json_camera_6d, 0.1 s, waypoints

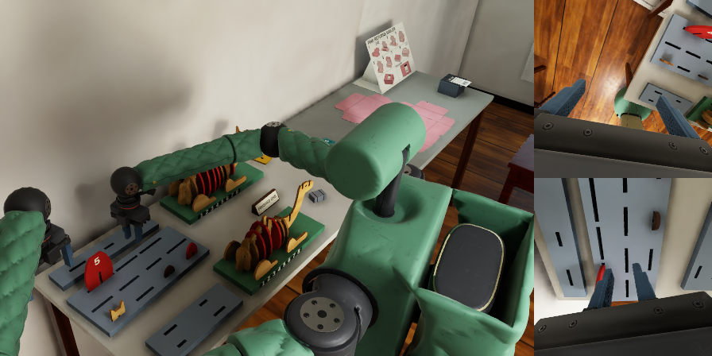R -414 181 1603, -5 82 57, 91 27 -32, 30. L -502 230 1192, -4 80 59, 47 -51 72, 110. Base. Camera 1296, 4 -80 -59
{"right": {"position": [-0.414, 0.181, 1.603], "rotation": [0.419, -0.504, 0.756, 0.907, 0.275, -0.319], "gripper": 0.030}, "left": {"position": [-0.502, 0.230, 1.192], "rotation": [-0.880, -0.310, 0.361, 0.474, -0.508, 0.720], "gripper": 0.110}, "base": [0.000, 0.000, 0.000]}

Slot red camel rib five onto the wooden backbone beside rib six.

{"right": {"position": [-0.494, 0.202, 1.581], "rotation": [0.512, -0.488, 0.707, 0.858, 0.331, -0.393], "gripper": 0.030}, "left": {"position": [-0.502, 0.229, 1.193], "rotation": [-0.880, -0.310, 0.360, 0.474, -0.507, 0.720], "gripper": 0.110}, "base": [0.000, 0.000, -0.001]}
